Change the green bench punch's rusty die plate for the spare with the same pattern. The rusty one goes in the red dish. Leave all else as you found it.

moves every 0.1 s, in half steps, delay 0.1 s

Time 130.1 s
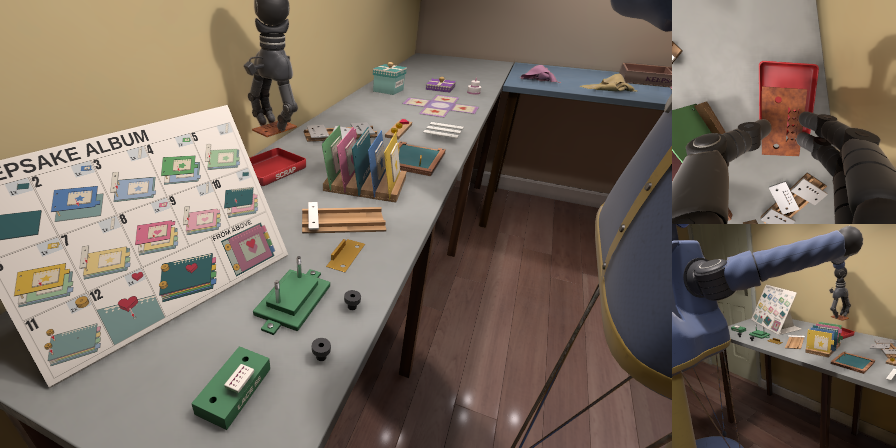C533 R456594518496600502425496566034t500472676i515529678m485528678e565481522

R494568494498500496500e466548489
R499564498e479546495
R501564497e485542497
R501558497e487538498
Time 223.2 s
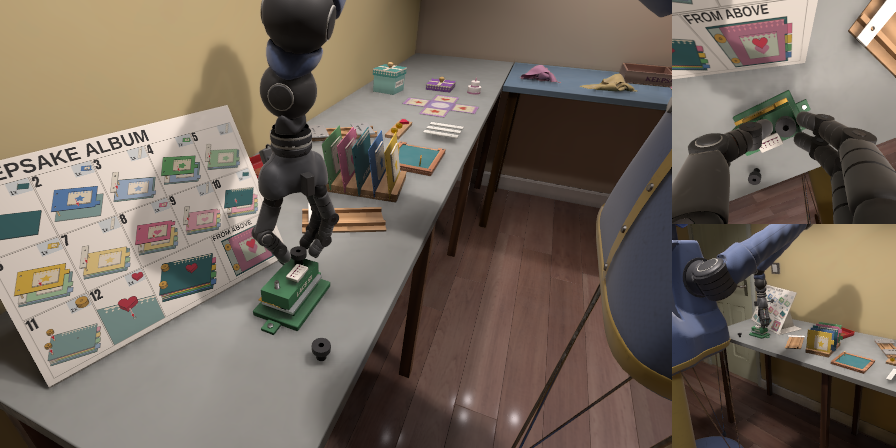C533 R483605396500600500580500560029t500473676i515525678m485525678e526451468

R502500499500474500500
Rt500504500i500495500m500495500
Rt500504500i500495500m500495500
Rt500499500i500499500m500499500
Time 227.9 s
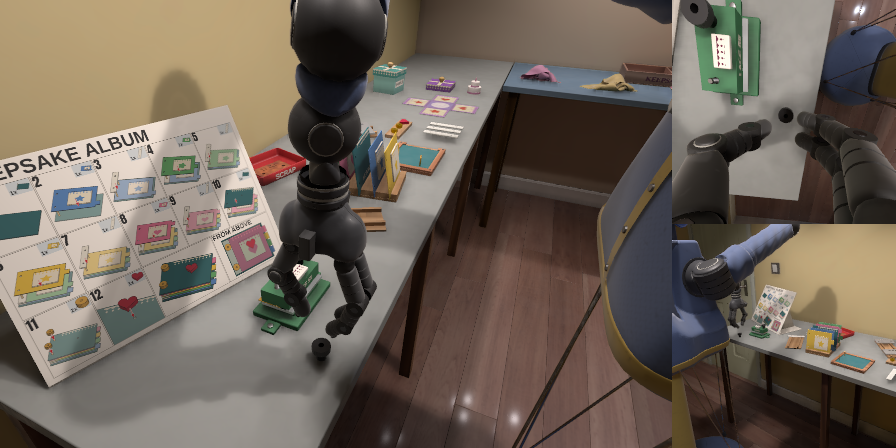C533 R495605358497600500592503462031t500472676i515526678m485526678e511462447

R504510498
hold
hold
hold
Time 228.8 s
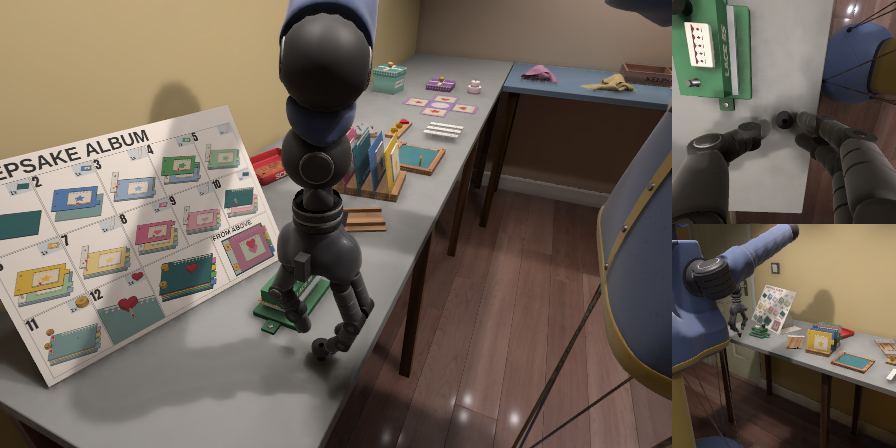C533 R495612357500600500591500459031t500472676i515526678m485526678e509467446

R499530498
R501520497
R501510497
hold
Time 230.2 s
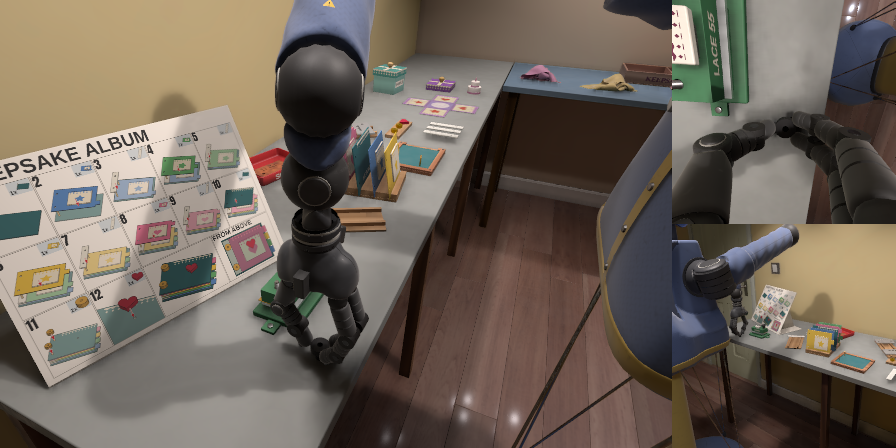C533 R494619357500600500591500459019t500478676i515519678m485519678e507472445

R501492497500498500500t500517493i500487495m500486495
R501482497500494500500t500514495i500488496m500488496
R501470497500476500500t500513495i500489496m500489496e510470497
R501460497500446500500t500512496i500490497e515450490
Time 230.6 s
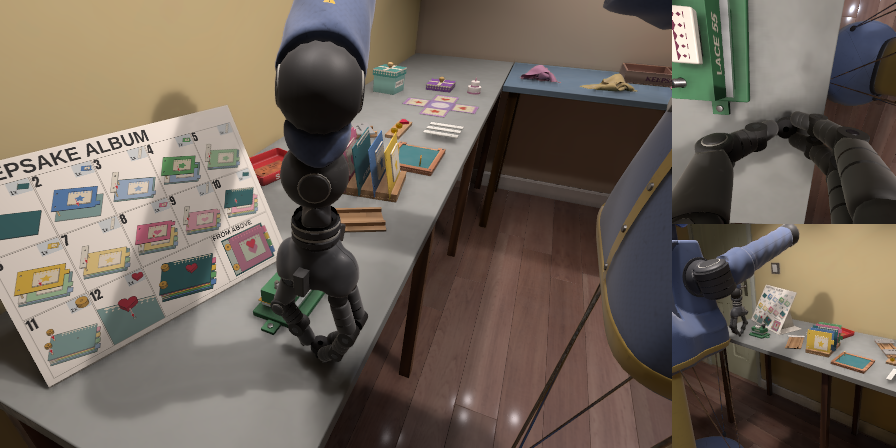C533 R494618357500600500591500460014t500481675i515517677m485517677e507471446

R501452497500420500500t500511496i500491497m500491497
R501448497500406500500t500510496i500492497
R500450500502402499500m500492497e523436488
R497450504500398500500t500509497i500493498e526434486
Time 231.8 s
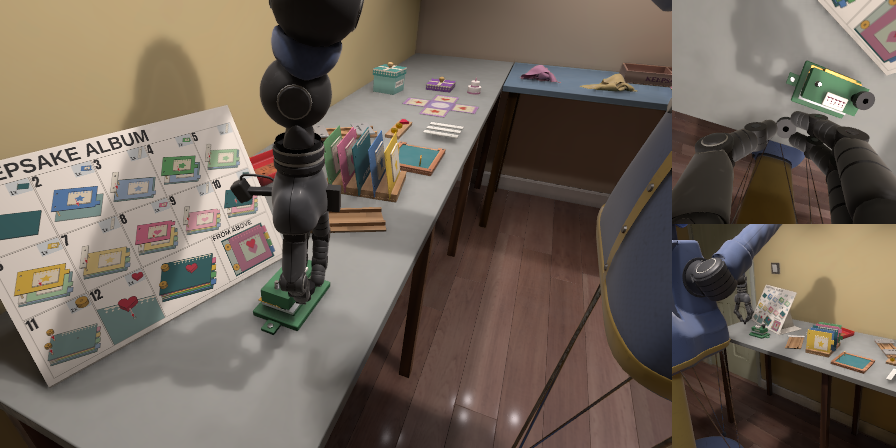C533 R488598366500600500506500600015t500480676i515518678m485518678e520439441

R473496538500406500500t500505498i500496499e514474492
R475498537500406500500e513478495
R475498537500406500500t500506498e512480493
R476500536500410500500e510482490
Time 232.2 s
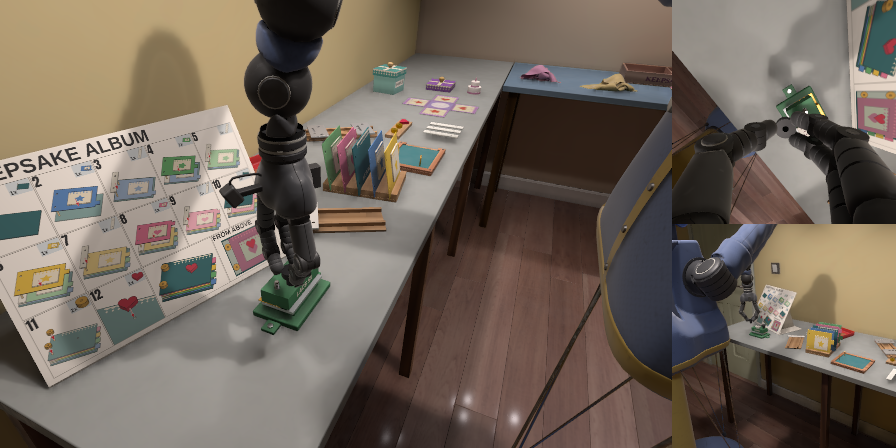C533 R482598374500600500442500582016t500479676i515518678m485518678e524433440

R477498533500418500500e508484489
R485504522500438500500e501492490
R493510508500464500500
R498510501500484500500
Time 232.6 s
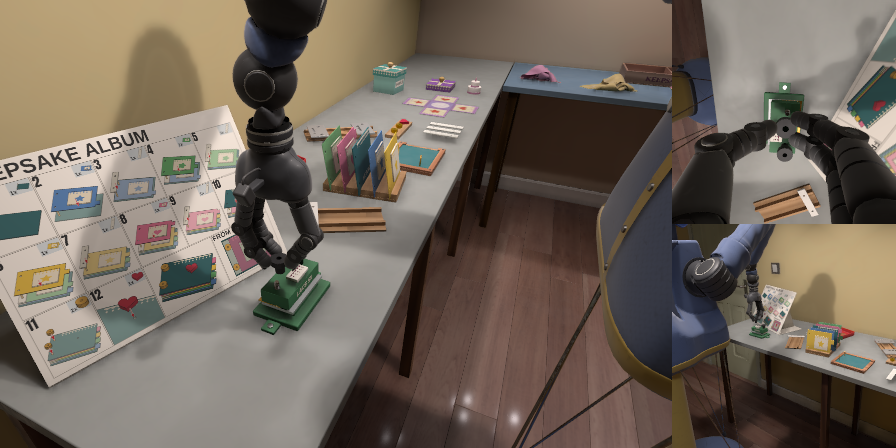C533 R478598381500600500409500541016t500480676i515518678m485518678e526430437

R501504497501494502500
hold
hold
hold
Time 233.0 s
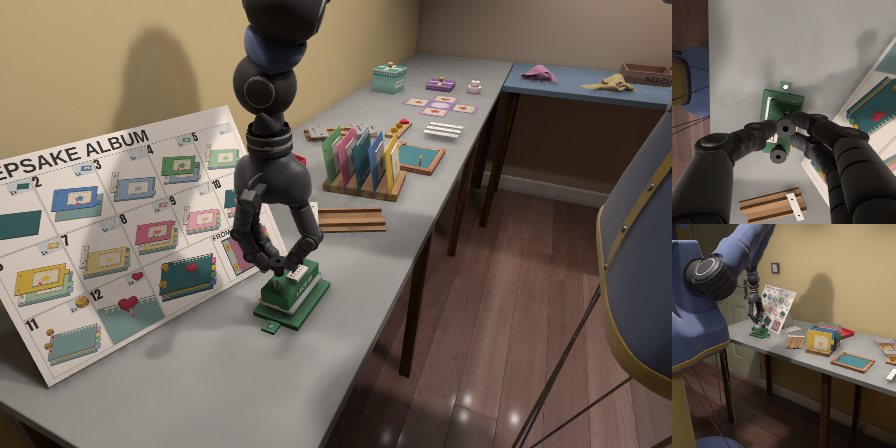C533 R478600381500600500405500530016t500480676i515518678m485518678e525430436

R499502494
R496506489
R496508489
R498510492
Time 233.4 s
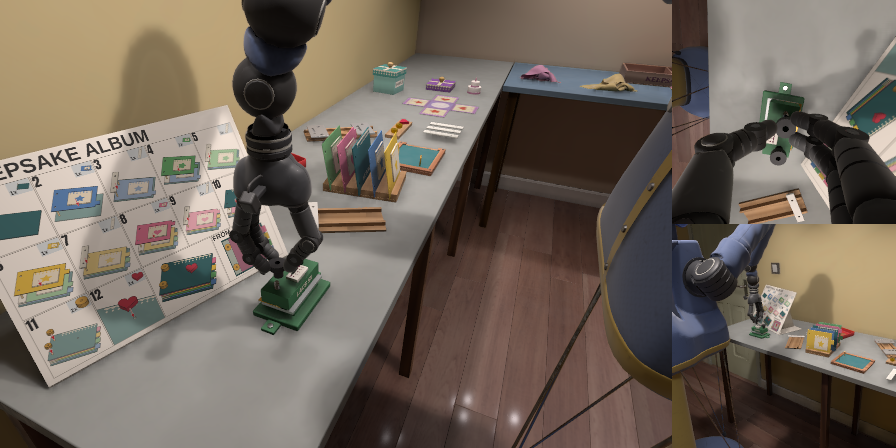C533 R477601381500600500405500530016t500480676i515518678m485518678e524431436

R500508496
R501504497
R501504497
R501506497
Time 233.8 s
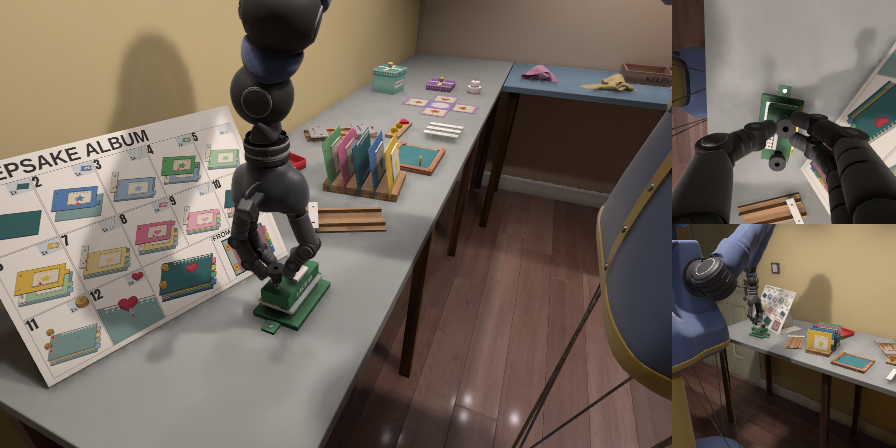C533 R477602380500600500405500530016t500480676i515518678m485518677e523432435

R501508497
R501512497t500507497i500494498m500494498
R502514495t500508497
R502514495t500509497i500493498m500493498
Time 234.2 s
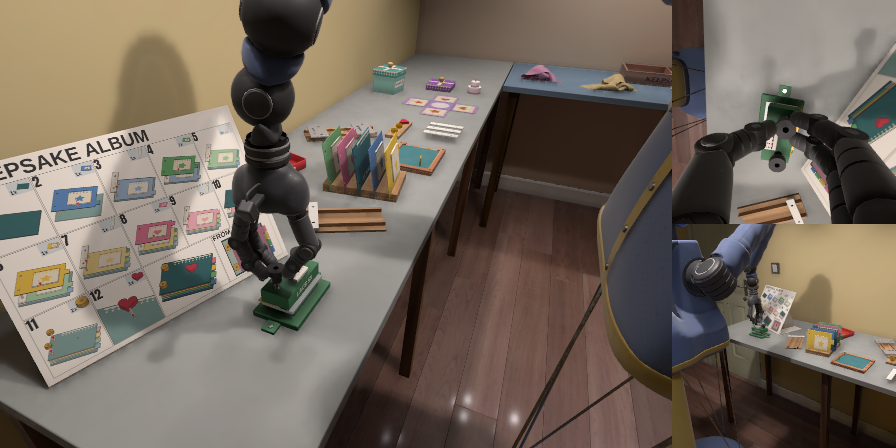C533 R477603380499600500405499530015t500480676i515517677m485517677e523433435

Rt500513495i500491497m500490497
Rt500516494i500489496m500488496
hold
Rt500517494i500488496m500487496
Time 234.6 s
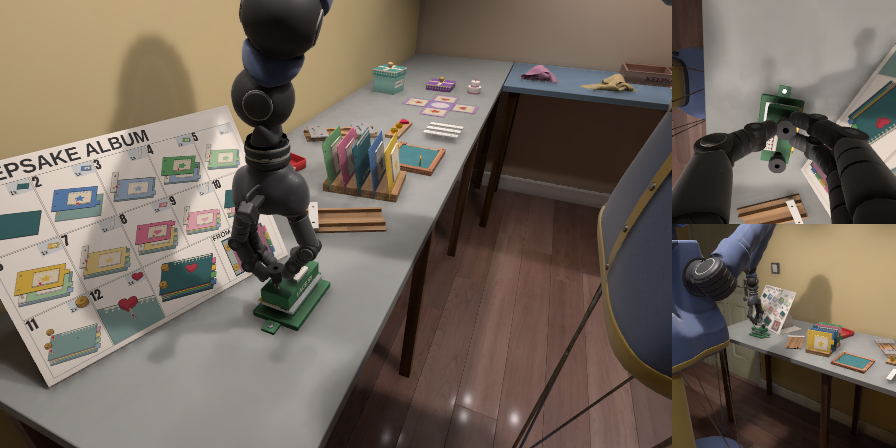C533 R477603380499600500405499530014t500481675i515516677m485517677e523433435

Ri500487496m500486496
R503504496
R503496496
R503488496i500488496m500487496
R502480499t500515494i500489496m500488496
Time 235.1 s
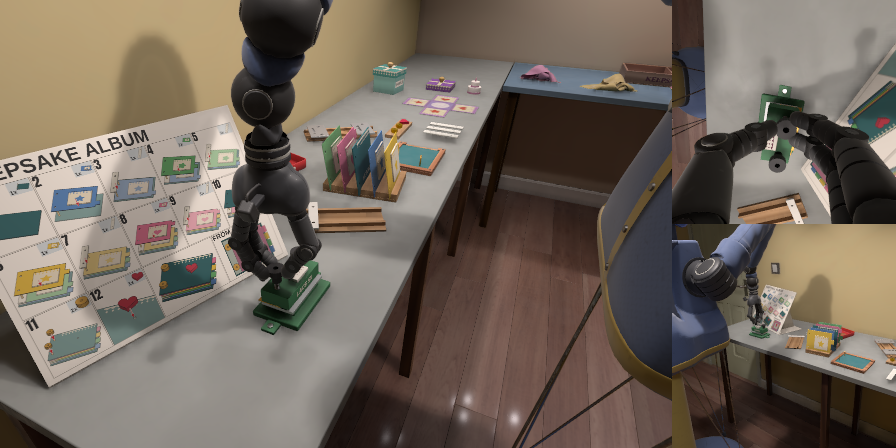C533 R477603380499600500405499530013t500481675i515517677m485517677e523433435

R505478504t500512495i500491496m500490496
R508486510t500510496i500492497m500491497
R505494509t500508497i500493498m500492497
Rm500493498
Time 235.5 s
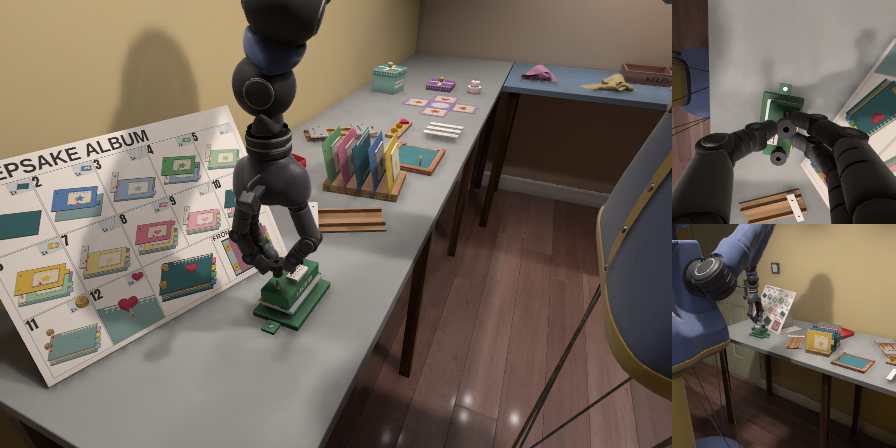C533 R477600381499600500405499530014t500481675i515517677m485518678e525430437

Ri500494498
Rt500507498m500494498
hold
Rt500506498i500495498
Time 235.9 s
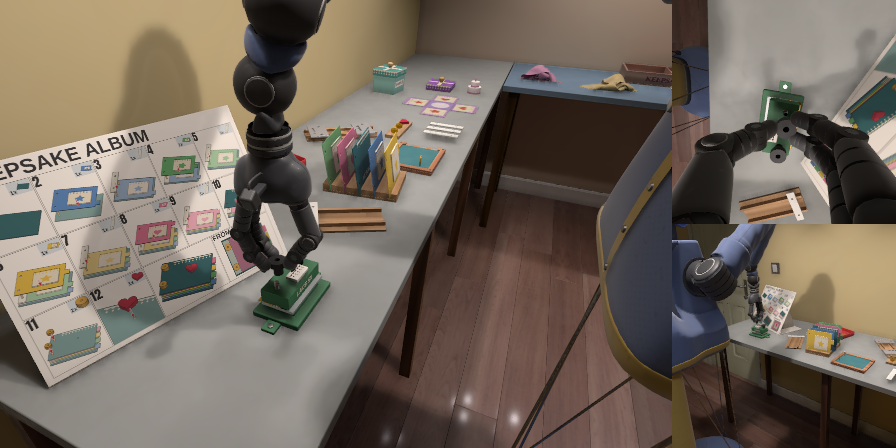C533 R477600382500600500405500530015t500480676i515517678m485518678e525430437

Rm500495498
Rt500506498i500496498
Rt500505498m500496498
R500502491i500496499
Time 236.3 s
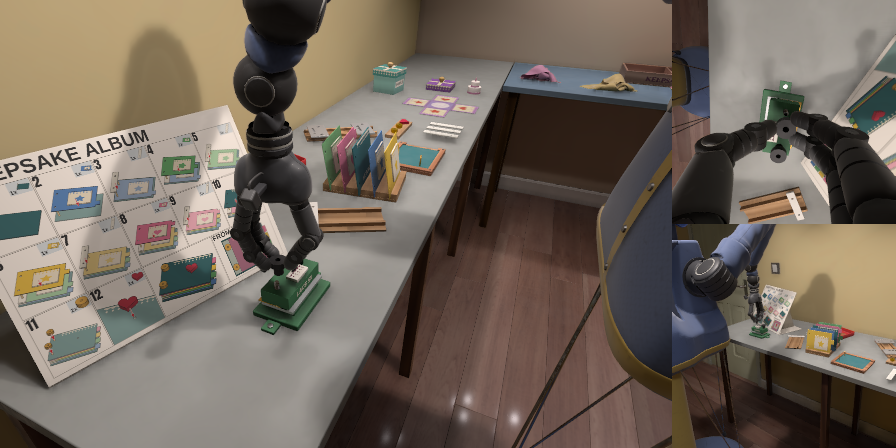C533 R477600382500600500405500530015t500480676i515517677m485518678e525430437

R498508488t500506498m500495498
R498510488t500508497i500494498m500493498
R498510492t500509497i500493498
R500508496
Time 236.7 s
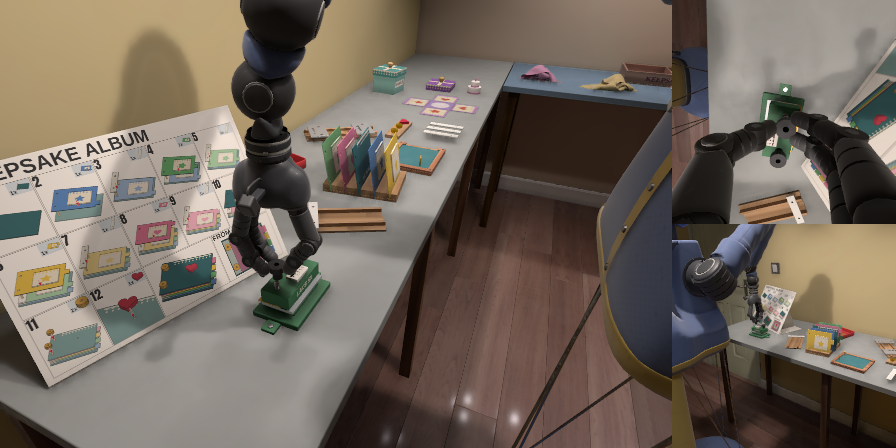C533 R477601380500600500405500530015t500480676i515518678m485518677e524432436

R501506497t500508497i500494498
R501504497500500500500
R501504497t500507498i500495498m500494498
R501504497t500506498
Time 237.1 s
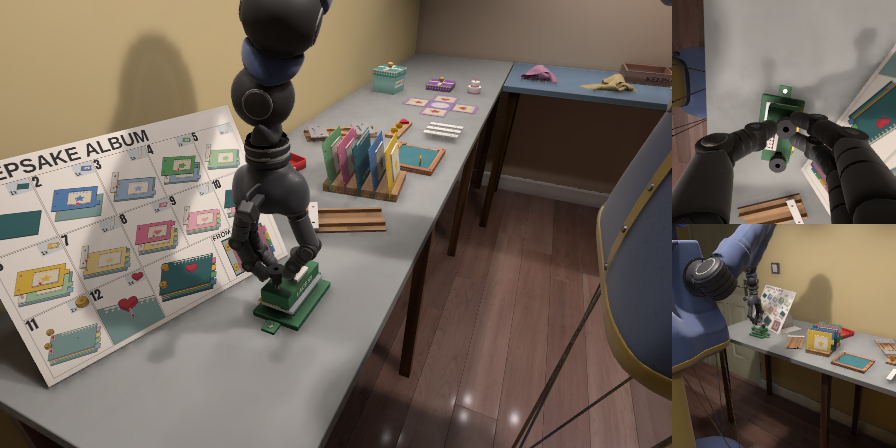C533 R477603380500600500405500530015t500480676i515517678m485518678e523433436

R501506497
R501506497
R501504497i500496499m500495499
R502502499
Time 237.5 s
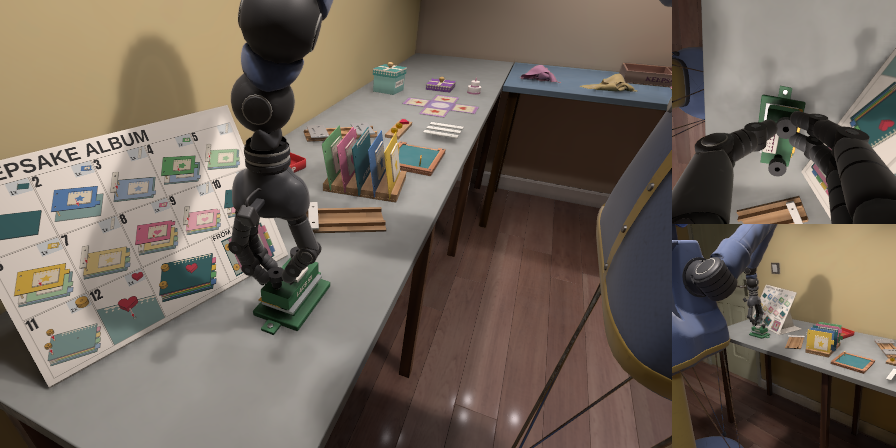C533 R477605379500600500405500530015t500480676i515517677m485518677e522434435

hold
hold
R501502497500528500500e495512507
R501500497500558500500t500506498
R501500497500582500500t500505498m500496498
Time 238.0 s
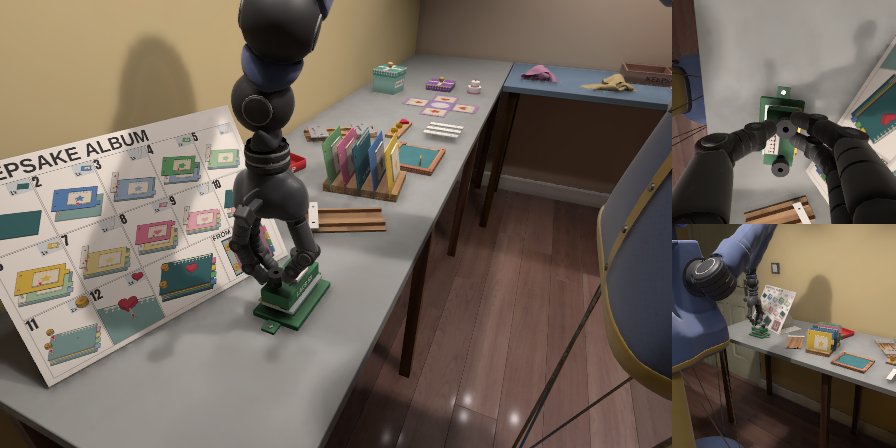C533 R477605379500600500409500542015t500480676i515517678m485518678e522435436

R500500496500596500500i500497499
R500500496500604500500e488536536
R500500496502606499500t500507498i500496499
R500500496502606499500t500509497i500495498m500494498
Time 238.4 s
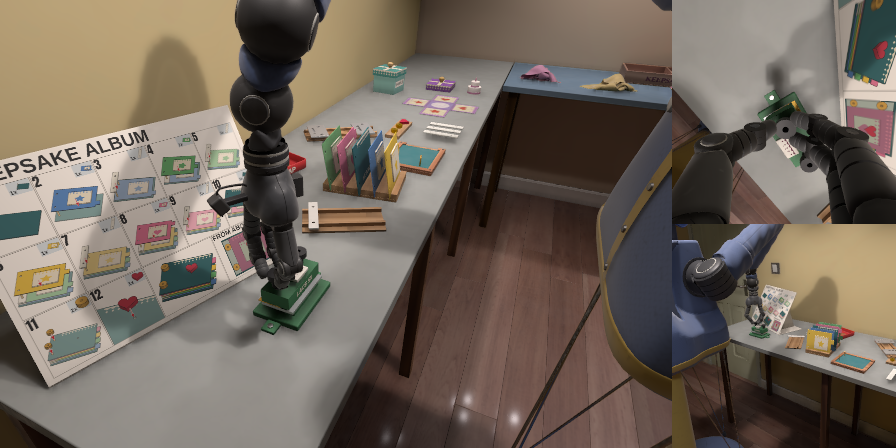C533 R476605379500600500456500590015t500479676i515517677m485518677e520440443

R501500497500606500500t500510497i500494498m500493498e492542539
R499500498501604502500t500509497
R499500498501606502500t500508497
R499500498501604502500e492538532
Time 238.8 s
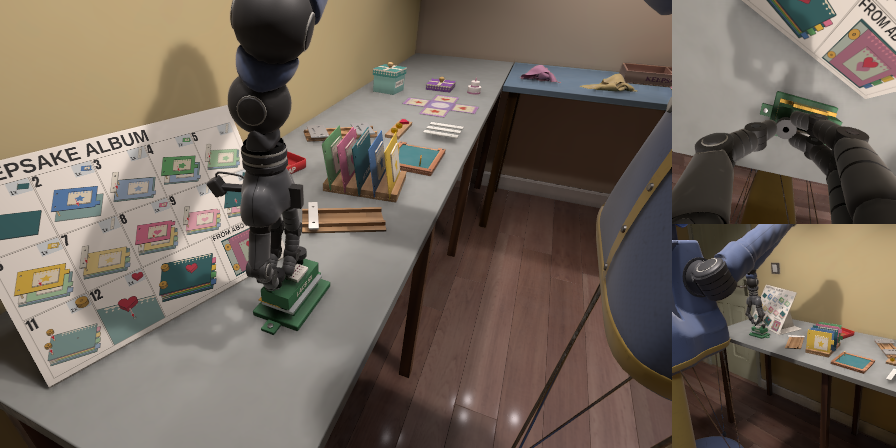C533 R476605379500600500530500595015t500480676i515517677m485518677e519447451

R501500497500606500500
R501500497502604499500t500507497i500495498m500494498
R500500500500604500500e494540526
R502500499501606502500m500495499
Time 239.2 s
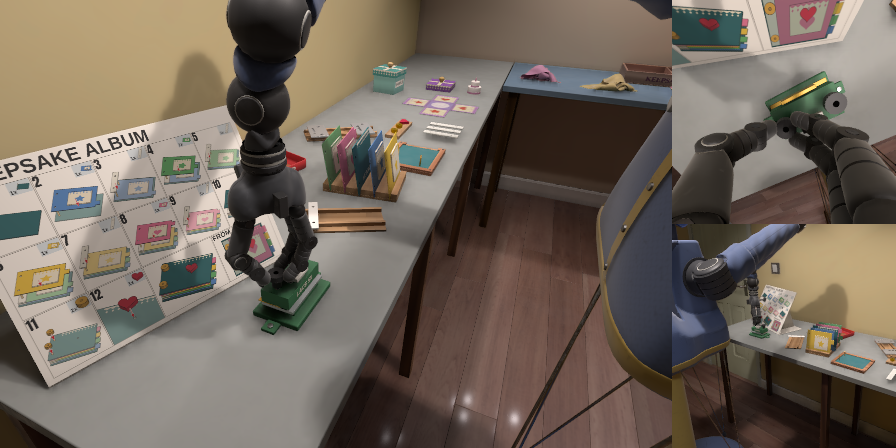C533 R476605380500600500587500549015t500480676i515517677m485518677e518455457

R502498499501604502500t500508497m500494498
R502498499500604500500t500510497i500493498m500493498e496540525
R502500499500604500500
R502498499502606499500e495538521
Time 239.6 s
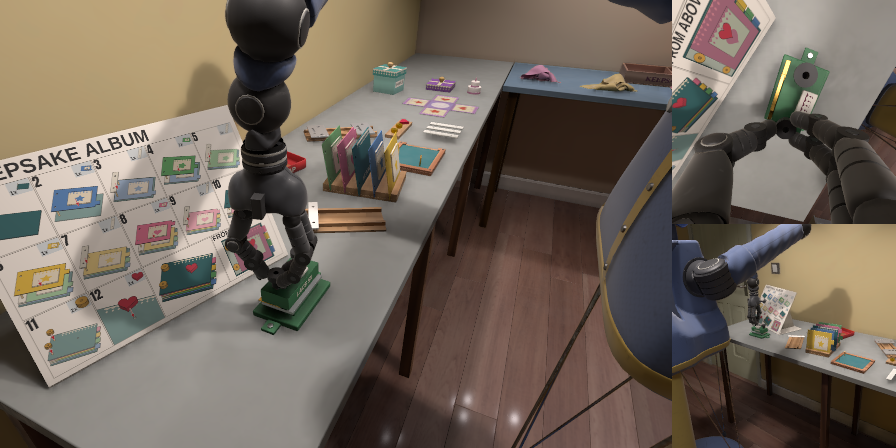C533 R476605380500600500597500476015t500480676i515517677m485517677e517462463

R504500498502604499500t500509497i500494498
R504498498500600500500t500508497i500495498m500494498e498532517
R504498498501600502500t500507497i500496498m500495498
R504498498501600502500t500506498i500496499m500496499
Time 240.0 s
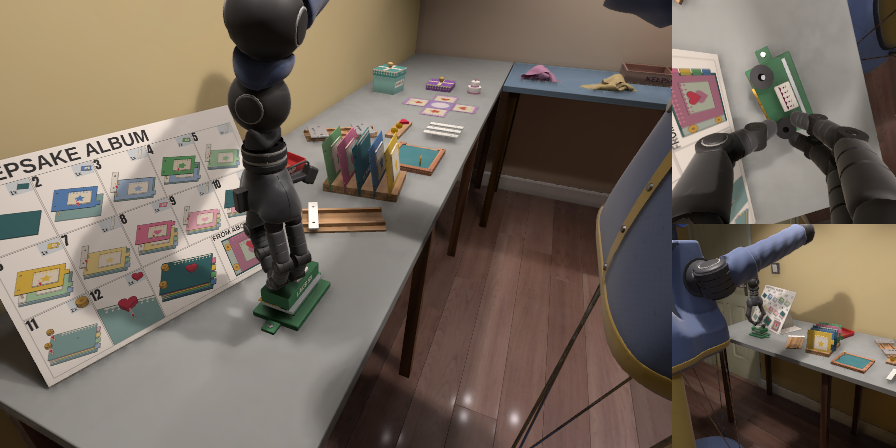C533 R476605380500600500555500416015t500480676i515517677m485518678e517469467

R504500498502600499500e496534514
R503498496500600500500m500495499
R503498496500600500500
R503500496500602500500e498534513
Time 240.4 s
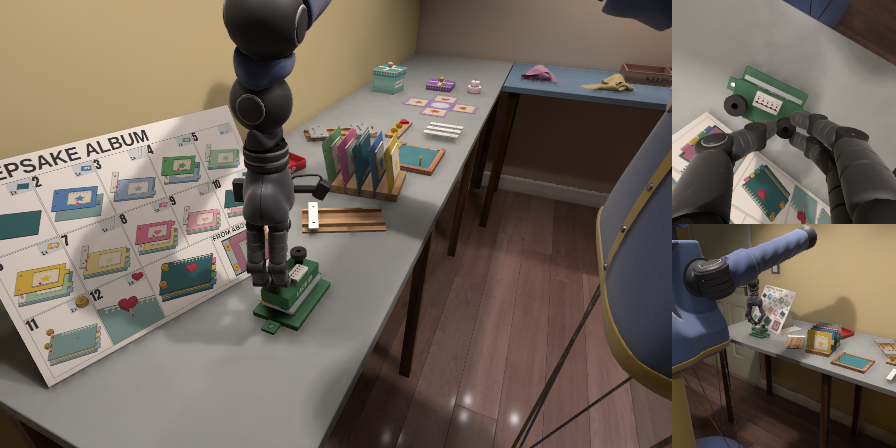C533 R476605380500600500495500400015t500480676i515517678m485518678e516475470

R503500496502600499500t500506498i500497499m500496499
R504498495502600499500t500505498i500498499m500497499
R503498496500598500500t500504498e499532510
R503498496501598502500t500503499i500499499m500498499e498522505
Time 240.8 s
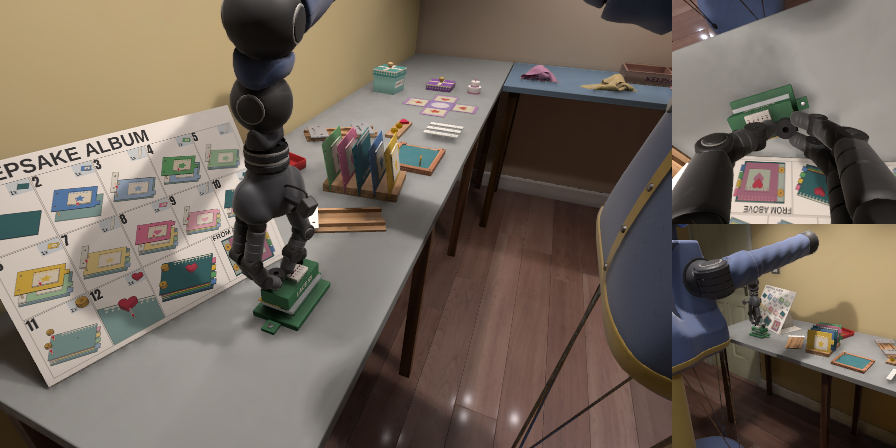C533 R477605380500600500424500435016t500480676i515518678m485518678e516482473

R502500495501590502500t500501500i500499500m500499500e499490494
R502498495500572500500t500499500i500501500m500501500e500482491
R503496496500520500500t500498500i500502500m500502500
R502496499500464500500t500497500i500503500m500503500
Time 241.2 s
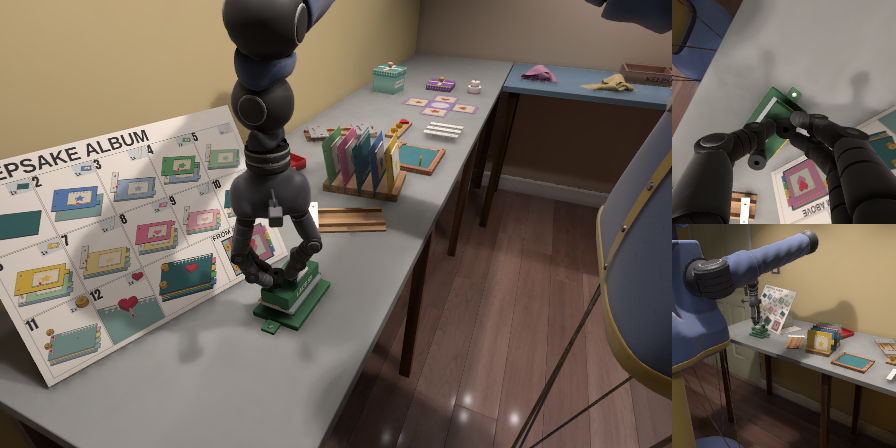C533 R477605380500600500401500486018t500478676i515518678m485519678e516481472

R500496500500426500500t500496500i500504500m500504500e503476494
R499494498500408500500t500498500
R501494497500402500500t500499500
R500496500500402500500i500502500m500502500e503472489
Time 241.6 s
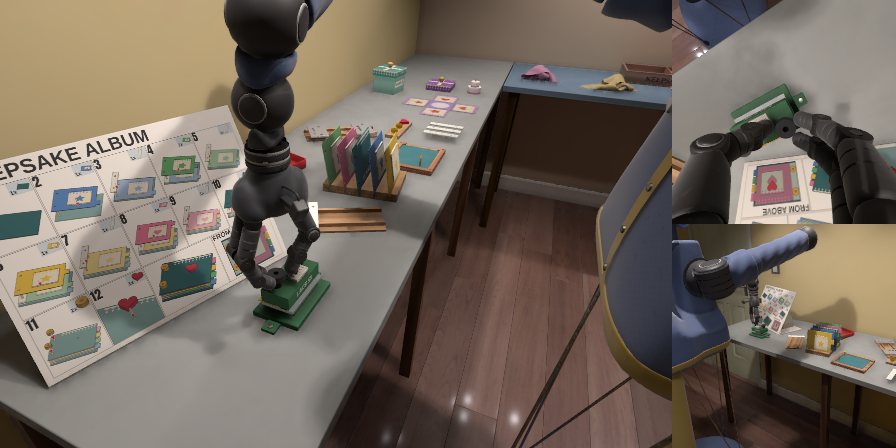C533 R477604380500600500423500437025t500475676i515522678m485523678e516477471

R500498500499402498500t500499500
R499496498499406498500i500502500
R499498498500408500500
R498498496500406500500e499490494
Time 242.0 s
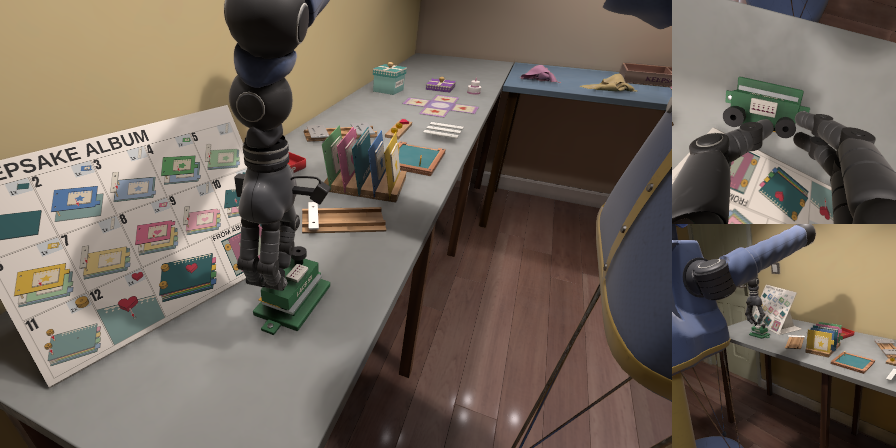C533 R476604380500600500481500402027t500474676i515524678m485524678e517471469

R499498498500402500500
R499498498500400500500
R498498496500402500500e502472483
R500496496500400500500
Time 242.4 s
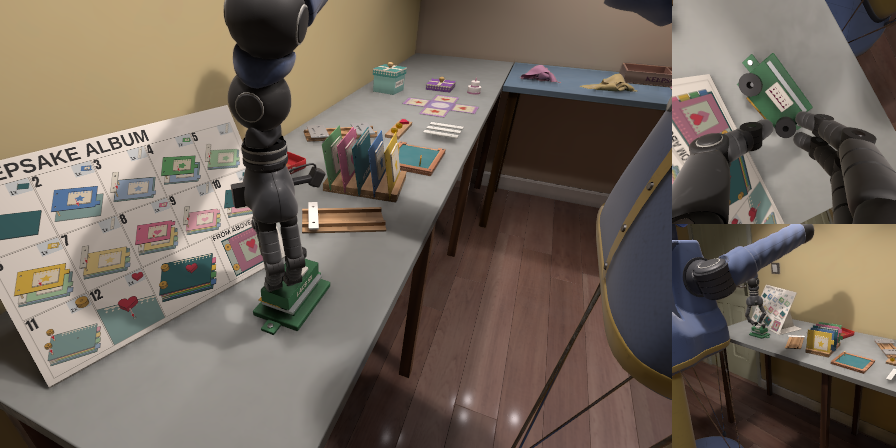C533 R476604380500600500549500413028t500474676i515524678m485524678e517468467

R500496496500396500500e504466477
R500496496500398500500
R500498496500396500500e503466476
R501498497500396500500
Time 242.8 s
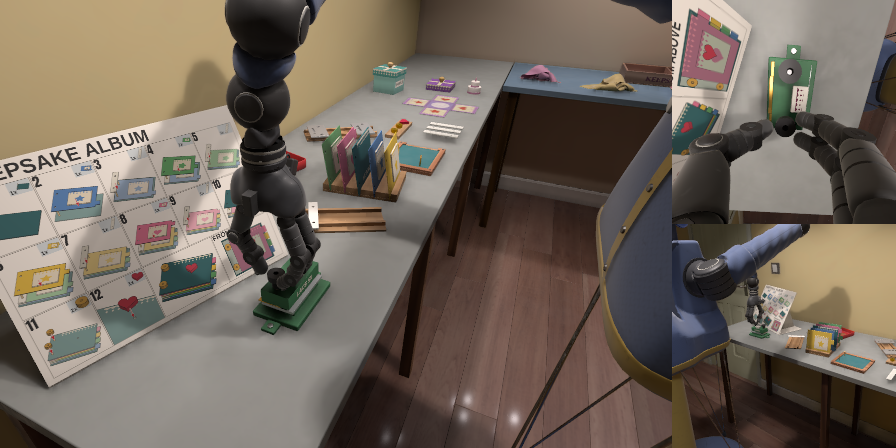C533 R476604380500600500592500460028t500474676i515524678m485524678e518460461

R501498497500396500500
R503498496500396500500e504468475
R502496495499396498500
R502496495499396498500
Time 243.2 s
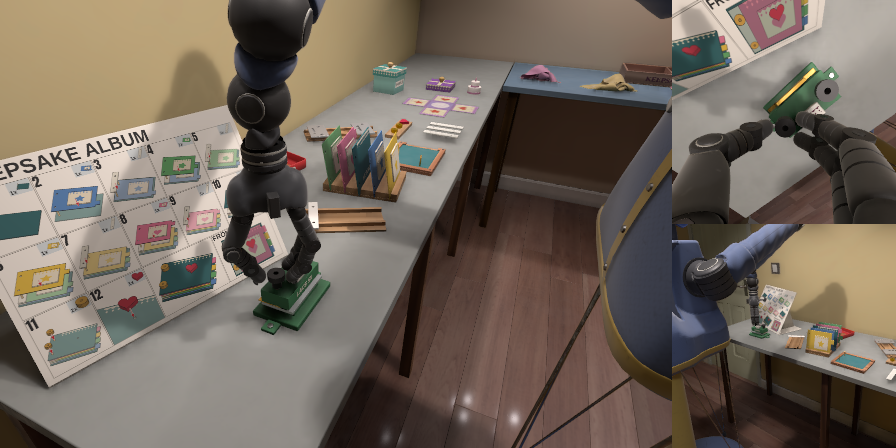C533 R476604380500600500594500534028t500474676i515524678m485524678e518453456

R503498496500396500500e505470472
R502498499498394501500
R503496496500396500500e506468469
R503496496500398500500
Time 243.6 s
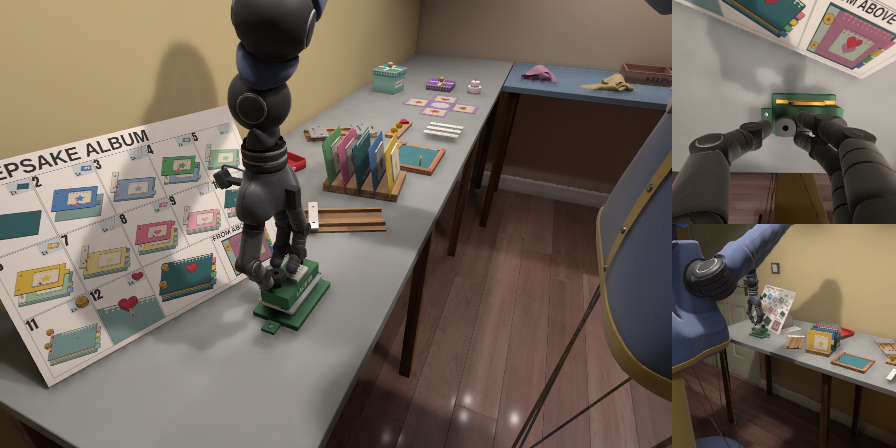C533 R476604379500600500536500593028t500474676i515525678m485524678e520446449

R503498496499398498500e505468463
R504498498499396498500
R504496500500396500500
R504498500500396500500
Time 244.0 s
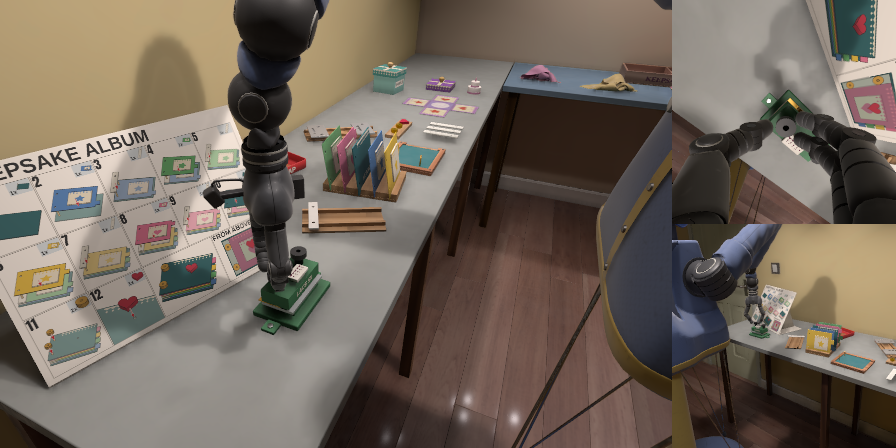C533 R476604379500600500463500593028t500474676i515525678m485524678e521438441

R502500499499396498500t500501500m500499500e506474460
R502500499499404498500t500505500i500496500m500495500
R502500499500418500500
R502500499500446500500t500505500i500496500m500495500
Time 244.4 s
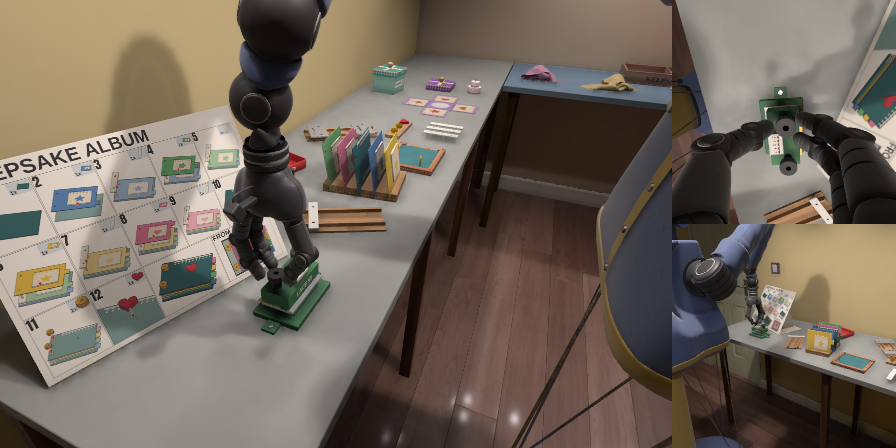C533 R477604379500600500411500546023t500477676i515523678m485522678e522433433

R502500499500476500500t500501500i500499500m500499500
Rt500508497i500495498m500494498
Rt500511496i500493498m500492497
R501498497500500500500t500510496i500493498
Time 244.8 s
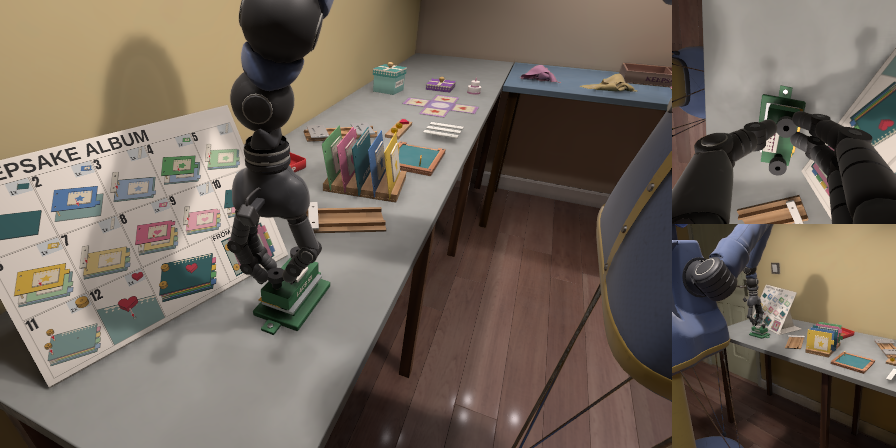C533 R477604380500600500405500530017t500480676i515520677m485519678e523431431

Rt500510496i500493498m500492497
R501498497500506500500t500509496i500494498
R501498497500530500500t500510497
R500498496500558500500t500509497
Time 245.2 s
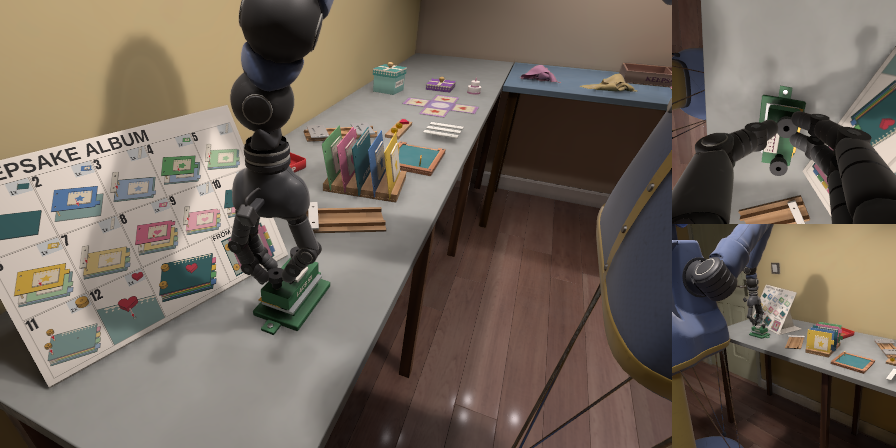C533 R477604379500600500406500534016t500481676i515519677m485519677e523431431

R498498496501582502500e485550568
R498498496501598502500t500511496i500492498m500491497
R499498498500604500500t500512495i500492497m500490497
R498498496502604499500
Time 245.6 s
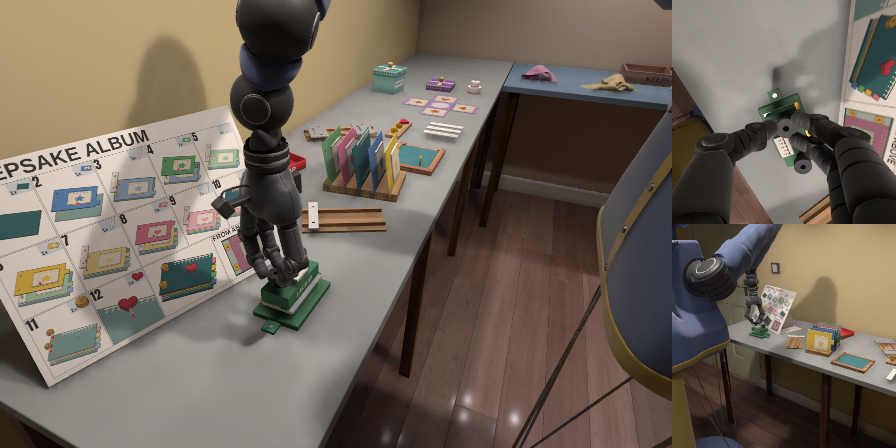C533 R477604379500600500442500582015t500480676i515518677m485518677e521439442

R498498496503604501500i500493498e490536533
R499498498501604502500t500511496i500494498m500492497
R499498498501604502500e493536533
R499498498500606500500t500510496
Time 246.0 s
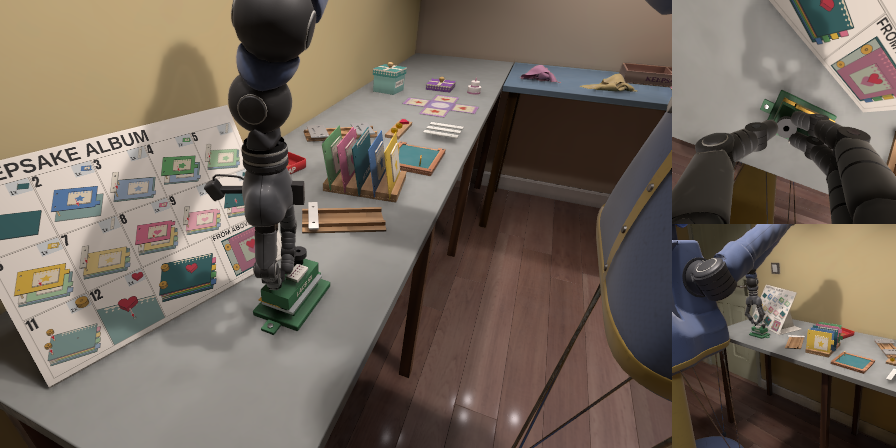C533 R476604379500600500513500599015t500481676i515518677m485518677e519446450

R499498498502606499500i500494498
R499498498502606499500m500493498e493536529
R500498500503604501500
R502498499503604501500
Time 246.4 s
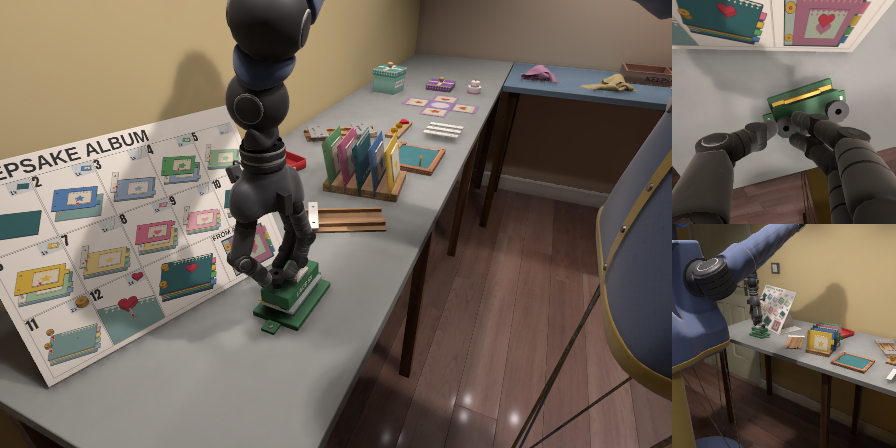C533 R476604379500600500578500562015t500481676i515518677m485518678e518454457

R502498499501604502500e496536525
R502498499500606500500
R502498499500604500500t500509497i500495498
R502498499502604499500e495536521
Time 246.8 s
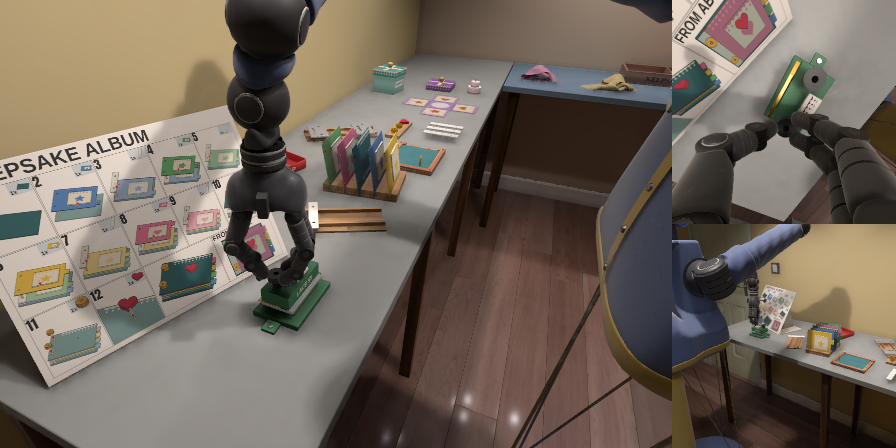C533 R475604380500600499600500492015t500481676i515518677m485518678e517461462

R504498498503604501500
R504498498503604501500
R504498498500602500500t500509497m500494498e498534522
R504498498500600500500t500508497i500496499e500518512
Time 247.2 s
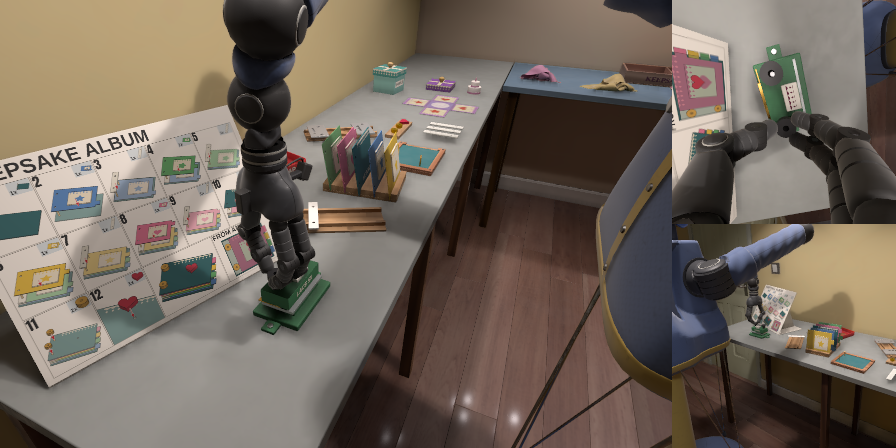C533 R476605380500600500567500426015t500480676i515518677m485518678e517468466

R504498498500594500500e500508504
R504498495500592500500
R504498495500594500500
R504498495500598500500e497534515
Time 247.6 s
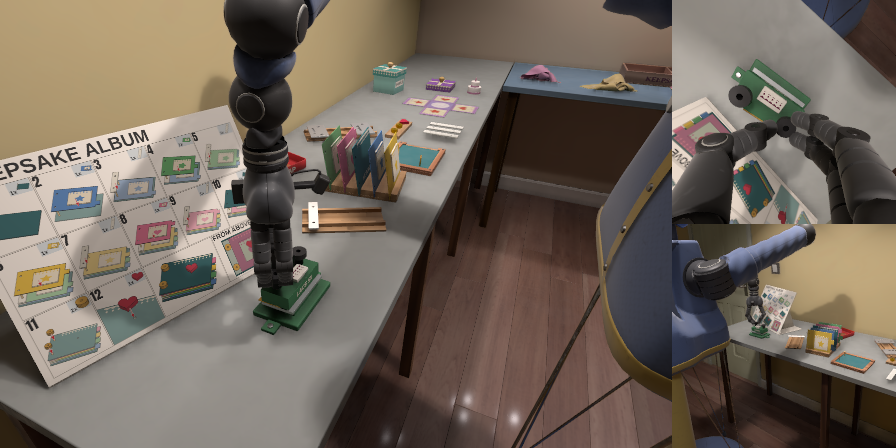C533 R476605380500600500505500400016t500480676i515518677m485518678e517471469

R503498496500600500500t500508497i500497499m500495498
R504498495500600500500
R504498495502600499500e497532511
R503498494502600499500
